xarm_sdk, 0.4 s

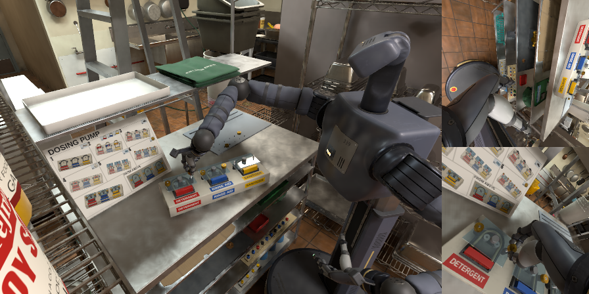R 596 -213 123, 0 -1 -100, 37 -93 0, 13, tips 15 32 124, 24 60 125, 6 60 125, -10 43 56, -22 42 51. L 193 176 52, -13 -99 -5, -51 3 86, 96, tips 15 12 123, 21 -106 124, 4 -106 125, -13 -107 122, -28 -104 102. Base. Camera 608 601 771, -14 -82 -56, -98 18 -1
right.set_servo_cartesian([595.5, -212.7, 123.0, 179.8, 0.4, 21.8])
right.set_gripper_position(112)
right.move_thumb(15.2, 32.3, 124.1)
right.move_index(24.2, 60.2, 125.3)
right.move_middle(5.8, 59.9, 125.1)
right.move_ring(-10.1, 42.7, 55.7)
right.move_little(-21.8, 41.5, 51.1)
left.set_servo_cartesian([193.4, 175.6, 51.7, 93.4, -30.7, -9.5])
left.set_gripper_position(850)
left.move_thumb(15.1, 12.0, 123.1)
left.move_index(21.1, -105.7, 124.2)
left.move_middle(4.0, -106.2, 125.3)
left.move_ring(-12.5, -106.9, 121.5)
left.move_little(-28.1, -104.4, 102.2)
base.move(0.0, 0.0, 0.0)

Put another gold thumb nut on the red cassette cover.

right.set_servo_cartesian([595.2, -213.5, 116.3, 179.3, 0.1, 21.8])
right.set_gripper_position(0)
right.move_thumb(16.3, 44.4, 120.3)
right.move_index(22.3, 52.3, 122.4)
right.move_middle(6.5, 53.8, 123.1)
right.move_ring(-10.6, 42.2, 55.7)
right.move_little(-21.1, 40.7, 51.5)
left.set_servo_cartesian([193.3, 175.7, 51.7, 93.4, -30.7, -9.5])
